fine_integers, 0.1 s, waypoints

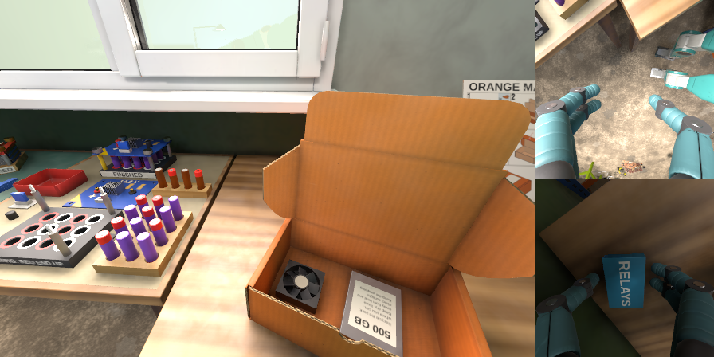R -327 -714 22, -3 -1 -100, 96 26 -4, 72, tips 0 -45 145, 12 44 147, -12 44 147. L 355 100 142, 6 -11 -99, -99 -11 -4, 67, tips 0 43 145, 12 -42 146, -12 -41 146. Base. Head -46 30. Camera 170 -65 309, 60 -62 -50, -72 -70 0
-32676,-71449,2200,-18943,-24803,485,7184,0,-4502,14545,1152,4414,14681,-1152,4370,14675,35474,10041,14162,23039,-20632,1767,6725,0,4288,14539,1152,-4169,14637,-1151,-4125,14632,0,0,0,-7998,5229

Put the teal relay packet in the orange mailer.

-32726,-71445,1768,-19113,-24656,504,7182,0,-4552,14471,1152,4311,14681,-1152,4335,14674,35372,10057,14161,23066,-20731,1718,6752,0,4308,14539,1151,-4204,14639,-1152,-4160,14634,47,55,3,-7911,5221
